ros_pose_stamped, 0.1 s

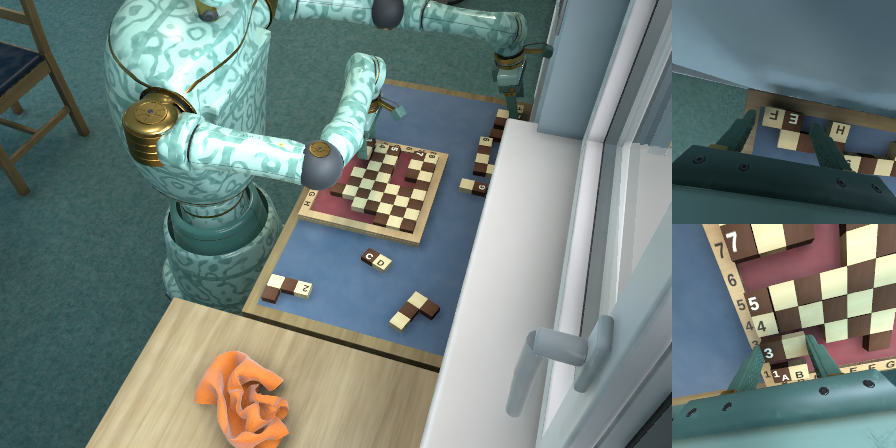R 414 96 49, 0 0 -100, 0 -100 0, 58. L 728 343 44, 27 -1 -96, -2 -100 0, 75. Base. Camera 756 -946 1100, -25 58 -78, 94 33 -5
right_pose: {position: {x: 0.4138, y: 0.0955, z: 0.0491}, orientation: {x: -1.000, y: 0.000, z: -0.001, w: 0.001}}
right_gripper: {position: 0.0582}
left_pose: {position: {x: 0.7280, y: 0.3435, z: 0.0445}, orientation: {x: 0.990, y: -0.010, z: 0.138, w: 0.001}}
left_gripper: {position: 0.0752}
base: {forward: 0.0000, left: 0.0000, turn_left: 0.000}

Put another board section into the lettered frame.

right_pose: {position: {x: 0.4134, y: 0.0955, z: 0.0405}, orientation: {x: -1.000, y: 0.000, z: -0.001, w: 0.001}}
right_gripper: {position: 0.0482}
left_pose: {position: {x: 0.7286, y: 0.3436, z: 0.0337}, orientation: {x: 0.990, y: -0.011, z: 0.138, w: 0.001}}
